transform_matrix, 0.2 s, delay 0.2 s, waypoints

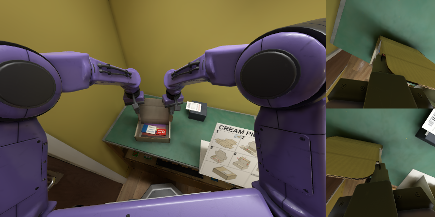R 499 -85 1038, -1 2 -100, 23 -97 -2, 2. L 525 103 1037, 0 1 -100, 3 -100 -1, 2. Base. Head -5 50. Camera 127 -7 1517, 64 -6 -77, -9 -100 0
right matrix: 0.974 0.228 -0.007 0.499 0.228 -0.974 0.018 -0.085 -0.003 -0.019 -1.000 1.038; gripper: 0.002
left matrix: 1.000 0.031 -0.004 0.525 0.031 -0.999 0.010 0.103 -0.004 -0.010 -1.000 1.037; gripper: 0.002
base: 0.000 0.000 0.000
head: -0.087 0.873

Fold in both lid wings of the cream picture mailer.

right matrix: 1.000 -0.007 -0.004 0.498 -0.007 -1.000 0.011 -0.078 -0.005 -0.011 -1.000 1.038; gripper: 0.003
left matrix: 0.931 0.364 -0.011 0.527 0.364 -0.931 0.027 0.093 0.000 -0.029 -1.000 1.037
head: -0.083 0.873
